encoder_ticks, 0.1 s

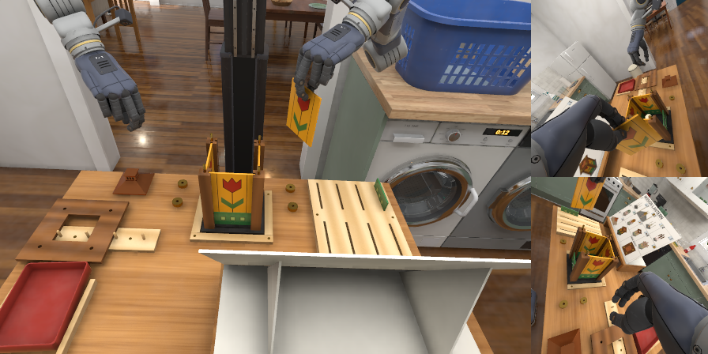R joints 76 82 -108 110 88 -40 -20, 418 -217 223, 0 0 -100, 65 76 0, 15, tips 15 32 125, 24 61 125, 6 62 125, -10 40 66, -21 39 59. L joints 72 40 -70 119 73 -84 -27, 398 147 298, 7 -17 -98, -52 83 -18, 0, tips 14 -42 124, 23 -53 126, 6 -54 125, -10 -42 56, -22 -42 51. Torso joints 755. Base. Camera 973 46 577, -74 4 -67, 0 100 6
2918,2978,814,3301,3044,1593,1824,15,15,32,125,24,61,125,6,62,125,-10,40,66,-21,39,59,2870,2499,1253,3400,2878,1096,1736,0,14,-42,124,23,-53,126,6,-54,125,-10,-42,56,-22,-42,51,755,0,0,2048

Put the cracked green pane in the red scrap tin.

2917,2979,814,3303,3041,1593,1828,15,15,32,125,24,62,125,6,62,126,-10,40,67,-21,39,59,2853,2537,1282,3325,2985,1057,1613,0,23,-88,91,17,-26,110,3,-29,108,-11,-42,56,-22,-42,51,755,0,0,2048
